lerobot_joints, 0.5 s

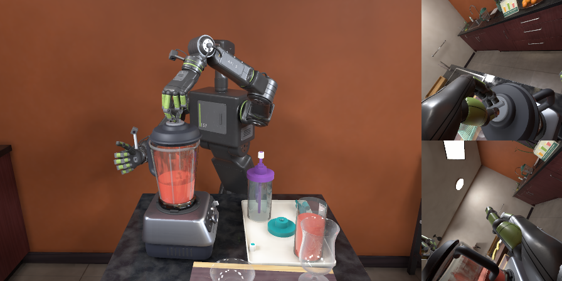R joints 46 14 -46 87 -18 -8 156, 619 69 1189, 20 93 30, 97 -23 5, 0, tips 64 96 79, 23 80 105, 5 84 111, -13 78 105, -31 68 91. L joints 122 29 -88 50 88 -86 19, 625 254 1350, 1 -1 -100, -100 3 -1, 4, tips 15 -40 124, 24 -58 125, 7 -60 125, -10 -43 56, -22 -42 51. Torso joints 476. Base. Camera 1359 931 1604, -76 -57 -31, -59 80 -1
{"right_j1.pos": 45.7, "right_j2.pos": 13.5, "right_j3.pos": -45.6, "right_j4.pos": 86.7, "right_j5.pos": -17.8, "right_j6.pos": -8.3, "right_j7.pos": 155.5, "right_grip.pos": 0, "right_thumb_x.pos": 63.9, "right_thumb_y.pos": 95.6, "right_thumb_z.pos": 79.5, "right_index_x.pos": 22.9, "right_index_y.pos": 80.3, "right_index_z.pos": 104.8, "right_middle_x.pos": 4.7, "right_middle_y.pos": 84.2, "right_middle_z.pos": 111.0, "right_ring_x.pos": -13.5, "right_ring_y.pos": 78.4, "right_ring_z.pos": 105.3, "right_little_x.pos": -31.3, "right_little_y.pos": 68.1, "right_little_z.pos": 91.2, "left_j1.pos": 122.4, "left_j2.pos": 29.4, "left_j3.pos": -87.5, "left_j4.pos": 49.9, "left_j5.pos": 88.2, "left_j6.pos": -86.3, "left_j7.pos": 19.2, "left_grip.pos": 4, "left_thumb_x.pos": 15.1, "left_thumb_y.pos": -39.9, "left_thumb_z.pos": 124.3, "left_index_x.pos": 23.7, "left_index_y.pos": -58.4, "left_index_z.pos": 125.3, "left_middle_x.pos": 6.5, "left_middle_y.pos": -59.8, "left_middle_z.pos": 124.6, "left_ring_x.pos": -9.9, "left_ring_y.pos": -43.1, "left_ring_z.pos": 56.1, "left_little_x.pos": -22.0, "left_little_y.pos": -42.1, "left_little_z.pos": 50.8, "t1.pos": 476.1, "forward.pos": 0.0, "left.pos": 0.0, "turn_left.pos": 0.0}

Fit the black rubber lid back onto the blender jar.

{"right_j1.pos": 45.7, "right_j2.pos": 13.5, "right_j3.pos": -45.6, "right_j4.pos": 86.7, "right_j5.pos": -17.8, "right_j6.pos": -8.3, "right_j7.pos": 155.5, "right_grip.pos": 0, "right_thumb_x.pos": 64.1, "right_thumb_y.pos": 96.1, "right_thumb_z.pos": 79.9, "right_index_x.pos": 23.1, "right_index_y.pos": 79.9, "right_index_z.pos": 104.9, "right_middle_x.pos": 4.7, "right_middle_y.pos": 84.3, "right_middle_z.pos": 110.9, "right_ring_x.pos": -13.5, "right_ring_y.pos": 78.5, "right_ring_z.pos": 105.3, "right_little_x.pos": -31.3, "right_little_y.pos": 68.2, "right_little_z.pos": 91.3, "left_j1.pos": 121.3, "left_j2.pos": 30.0, "left_j3.pos": -87.4, "left_j4.pos": 51.6, "left_j5.pos": 87.8, "left_j6.pos": -85.4, "left_j7.pos": 20.2, "left_grip.pos": 0, "left_thumb_x.pos": 17.8, "left_thumb_y.pos": -55.1, "left_thumb_z.pos": 118.5, "left_index_x.pos": 22.0, "left_index_y.pos": -48.8, "left_index_z.pos": 121.8, "left_middle_x.pos": 5.6, "left_middle_y.pos": -52.5, "left_middle_z.pos": 121.6, "left_ring_x.pos": -10.1, "left_ring_y.pos": -42.5, "left_ring_z.pos": 56.0, "left_little_x.pos": -21.6, "left_little_y.pos": -42.2, "left_little_z.pos": 50.7, "t1.pos": 476.2, "forward.pos": 0.0, "left.pos": 0.1, "turn_left.pos": 0.0}
